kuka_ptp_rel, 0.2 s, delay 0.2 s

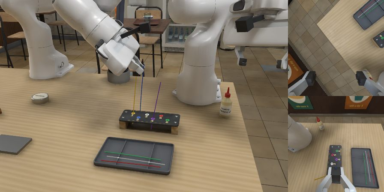R joints 67 24 -4 114 83 30 -110, 340 247 194, -19 69 -70, 97 23 -3, 0. L joints -51 -40 18 172 42 36 83, 338 549 245, 36 0 -93, -47 -87 -18, 80. Camera 973 519 431, -84 -34 -42, -38 93 -1

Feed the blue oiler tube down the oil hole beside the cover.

R: PTP_REL {A1 -0.01, A2 0.13, A3 0.02, A4 -0.09, A5 0.08, A6 -0.02, A7 -0.08}
